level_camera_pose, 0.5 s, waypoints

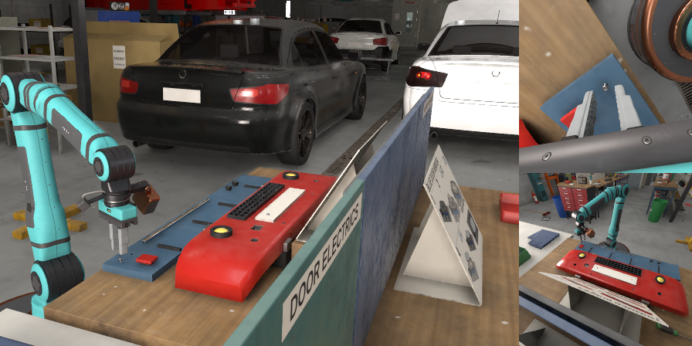R -350 578 1268, 0 100 0, -71 0 70, 26. Camera 619, 1 28 96, 100 -2 0
R413644567500600500429500570026

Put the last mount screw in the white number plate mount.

R413650567500600500429500570026
